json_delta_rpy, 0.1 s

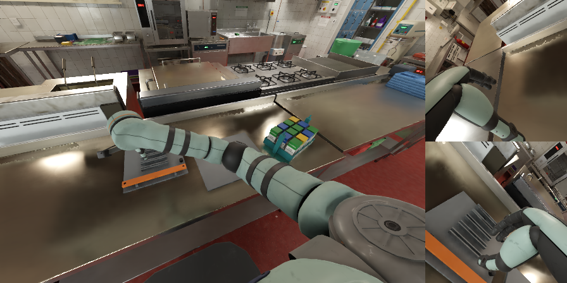R 506 63 172, -1 0 -100, 100 1 -1, 36, tips 13 15 105, 18 64 105, 3 64 105. L 420 506 334, 0 0 -100, -77 -64 0, 81, tips 13 10 103, 18 -89 104, 3 -90 105. Base. Head -22 41. Camera 109 -28 568, 65 -28 -71, -37 -93 3

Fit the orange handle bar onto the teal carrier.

{"right": {"position": {"x": -0.2, "y": -0.6, "z": 0.2}}, "left": {"position": {"x": -0.3, "y": -0.6, "z": 0.4}}}
